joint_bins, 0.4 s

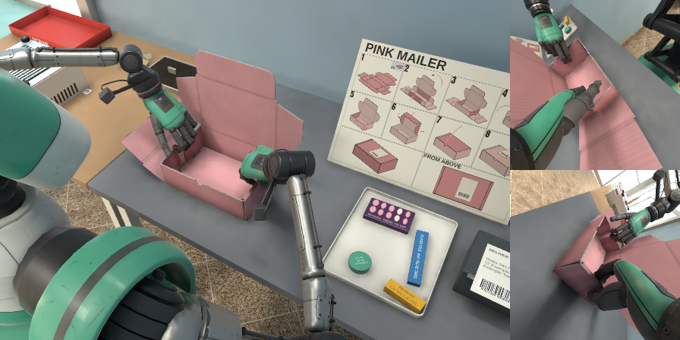R joints 38 41 -28 115 68 -71 -56, 510 -113 51, 42 2 -91, 2 100 3, 13, tips 17 42 124, 23 70 124, 6 69 123, -10 43 56, -22 42 51. L joints 110 52 -106 99 111 -64 -49, 496 164 66, 1 23 -97, -1 97 23, 0, tips 65 -96 80, 23 -81 105, 5 -84 111, -13 -78 106, -32 -69 91. Torso joints 195. Base. Camera -38 -479 783, 57 40 -72, 54 -84 -5

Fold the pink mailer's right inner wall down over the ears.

117 130 138 127 140 140 120 0 127 129 127 128 128 128 128 128 128 128 128 128 128 128 128 128 128 128 128 128 128 128 0 128 128 128 128 128 128 128 128 128 128 128 128 128 128 128 128 128 128 128
